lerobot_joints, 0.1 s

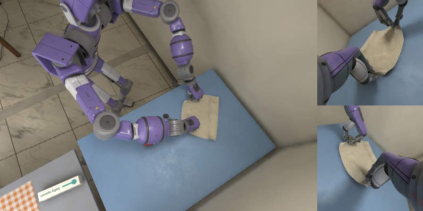R joints 109 41 -103 69 107 -29 -34, 651 -186 830, 14 -2 -99, 65 76 7, 0, tips 16 30 123, 20 44 123, 5 43 124, -12 47 122. L joints 117 13 -125 72 57 -28 66, 630 -8 794, 3 -1 -100, -90 42 -4, 1, tips 14 -26 123, 20 -40 121, 4 -44 124, -13 -47 121. Torso joints 405. Base. Camera 560 -478 1785, -11 35 -93, 95 32 1
{"right_j1.pos": 108.9, "right_j2.pos": 41.1, "right_j3.pos": -103.4, "right_j4.pos": 69.4, "right_j5.pos": 106.8, "right_j6.pos": -29.5, "right_j7.pos": -34.0, "right_grip.pos": 0, "right_thumb_x.pos": 15.5, "right_thumb_y.pos": 29.9, "right_thumb_z.pos": 123.1, "right_index_x.pos": 19.7, "right_index_y.pos": 44.0, "right_index_z.pos": 123.3, "right_middle_x.pos": 4.7, "right_middle_y.pos": 43.2, "right_middle_z.pos": 123.7, "right_ring_x.pos": -12.4, "right_ring_y.pos": 46.6, "right_ring_z.pos": 121.9, "left_j1.pos": 116.9, "left_j2.pos": 12.7, "left_j3.pos": -125.4, "left_j4.pos": 72.2, "left_j5.pos": 56.6, "left_j6.pos": -28.3, "left_j7.pos": 65.9, "left_grip.pos": 1, "left_thumb_x.pos": 14.3, "left_thumb_y.pos": -25.6, "left_thumb_z.pos": 123.0, "left_index_x.pos": 19.9, "left_index_y.pos": -39.6, "left_index_z.pos": 121.4, "left_middle_x.pos": 4.0, "left_middle_y.pos": -44.1, "left_middle_z.pos": 123.5, "left_ring_x.pos": -12.7, "left_ring_y.pos": -46.5, "left_ring_z.pos": 121.2, "t1.pos": 404.8, "forward.pos": 0.0, "left.pos": 0.0, "turn_left.pos": 0.0}

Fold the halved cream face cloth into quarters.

{"right_j1.pos": 108.8, "right_j2.pos": 40.9, "right_j3.pos": -103.2, "right_j4.pos": 69.0, "right_j5.pos": 107.0, "right_j6.pos": -29.6, "right_j7.pos": -34.3, "right_grip.pos": 0, "right_thumb_x.pos": 16.3, "right_thumb_y.pos": 38.1, "right_thumb_z.pos": 120.9, "right_index_x.pos": 19.7, "right_index_y.pos": 39.4, "right_index_z.pos": 121.5, "right_middle_x.pos": 4.9, "right_middle_y.pos": 42.6, "right_middle_z.pos": 123.4, "right_ring_x.pos": -12.4, "right_ring_y.pos": 46.5, "right_ring_z.pos": 121.9, "left_j1.pos": 116.0, "left_j2.pos": 12.6, "left_j3.pos": -125.2, "left_j4.pos": 71.5, "left_j5.pos": 55.2, "left_j6.pos": -27.9, "left_j7.pos": 66.6, "left_grip.pos": 0, "left_thumb_x.pos": 16.3, "left_thumb_y.pos": -38.6, "left_thumb_z.pos": 120.0, "left_index_x.pos": 20.0, "left_index_y.pos": -38.1, "left_index_z.pos": 120.8, "left_middle_x.pos": 4.2, "left_middle_y.pos": -42.8, "left_middle_z.pos": 123.3, "left_ring_x.pos": -12.7, "left_ring_y.pos": -46.4, "left_ring_z.pos": 121.2, "t1.pos": 404.6, "forward.pos": 0.0, "left.pos": -0.1, "turn_left.pos": 0.0}
